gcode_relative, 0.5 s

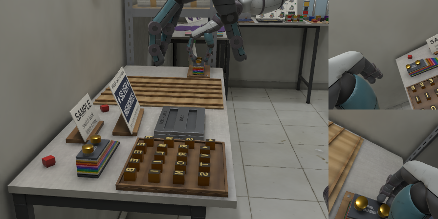R 631 -524 80, 1 1 -100, 98 -21 1, 33, tips 21 31 153, 34 85 154, 9 85 154. L 580 468 291, 0 0 -100, -98 -20 0, 119, tips 22 14 152, 30 -130 154, 6 -130 154. Base. Camera 545 1114 415, 14 -93 -34, -99 -15 0

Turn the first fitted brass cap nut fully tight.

T1 G91 G1 X0.0 Y0.1 Z6.9 A0.0 B0.0 C0.2 S32.6
